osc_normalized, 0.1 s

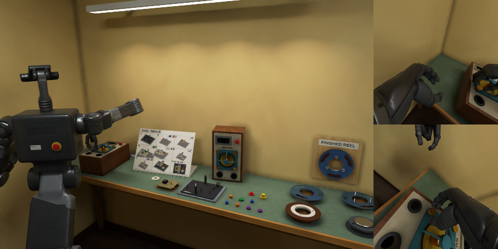R 467 -81 161, 1 0 -100, 42 91 0, 28, tips 15 26 125, 24 68 125, 6 68 125, -10 41 65, -21 40 58. L 403 131 221, 25 -66 -71, -94 -35 0, 29, tips 15 -25 124, 24 -68 125, 6 -69 126, -10 -40 66, -21 -39 60. Base. Camera -1505 -610 836, 96 -7 -26, -8 -100 -2

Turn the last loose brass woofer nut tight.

[0.005, -0.004, -0.002, 0.002, -0.007, 0.208, 0.43, 0.000, 0.000, 0.000, 0.000, 0.000, 0.000, 0.000, 0.000, 0.000, 0.000, 0.000, 0.000, 0.002, -0.007, 0.009, 0.000, 0.000, 0.000, 0.000, 0.000, 0.000, 0.39, 0.000, 0.000, 0.000, 0.000, 0.000, 0.000, 0.000, 0.000, 0.000, 0.000, 0.000, 0.000, 0.000, 0.000, 0.000, 0.000, 0.000, 0.000]
